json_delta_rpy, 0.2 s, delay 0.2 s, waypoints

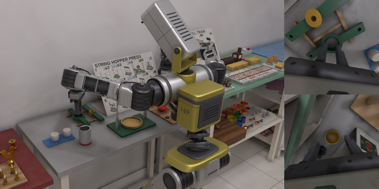R 540 -361 47, 0 0 -100, -70 71 0, 72. L 539 246 54, 0 0 -100, -71 71 0, 24. Base. Camera -841 935 854, 71 -57 -42, -62 -79 3

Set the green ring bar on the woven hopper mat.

{"right": {"position": {"x": 0.2, "y": -0.1, "z": 0.5}, "rotation": {"roll": 0.0, "pitch": 0.0, "yaw": 0.3}}, "left": {"position": {"x": 0.0, "y": 0.0, "z": -3.0}, "rotation": {"roll": -0.3, "pitch": -0.2, "yaw": -0.1}, "grip": 0.58}, "base": {"forward": 0.0, "left": -0.1, "turn_left": 0.0}}
